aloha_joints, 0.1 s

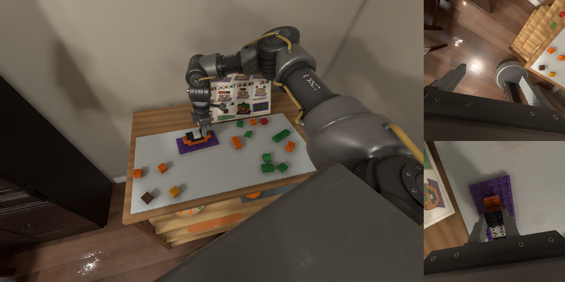R joints 96 28 -114 83 -70 8 67, 584 -262 75, 0 0 -100, -98 20 0, 31. L joints 146 39 -138 96 -81 39 132, 495 405 375, 0 0 -100, 0 -100 0, 110. Torso joints 686. Base. Head -30 50. Camera 117 -38 618, 56 -32 -77, -50 -87 0
[2.551, 0.688, -2.407, 1.670, -1.412, 0.685, 2.295, 1.00, 1.677, 0.483, -1.991, 1.449, -1.217, 0.137, 1.172, 0.28, 0.686, 0.000, 0.000, 0.000, -0.524, 0.873]

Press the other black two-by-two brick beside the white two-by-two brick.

[2.550, 0.687, -2.407, 1.669, -1.412, 0.685, 2.294, 1.00, 1.672, 0.479, -1.991, 1.442, -1.213, 0.134, 1.170, 0.00, 0.686, 0.000, 0.000, 0.000, -0.523, 0.873]
